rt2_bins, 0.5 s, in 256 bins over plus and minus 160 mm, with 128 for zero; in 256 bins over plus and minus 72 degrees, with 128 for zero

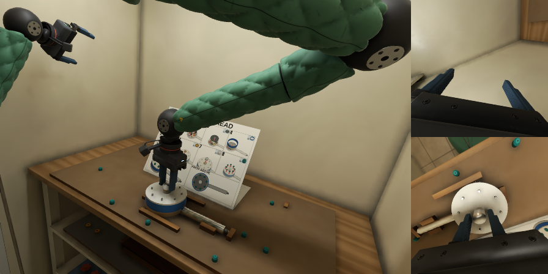R 405 -426 92, 0 0 -100, 67 75 0, 36. L 665 -44 473, 93 -31 -22, 0 58 -82, 110. Base. Camera -244 -488 486, 95 -6 -32, -2 -99 12

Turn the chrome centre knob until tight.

0 128 128 128 128 128 213 170 128 128 128 128 128 128 0 128 128 128
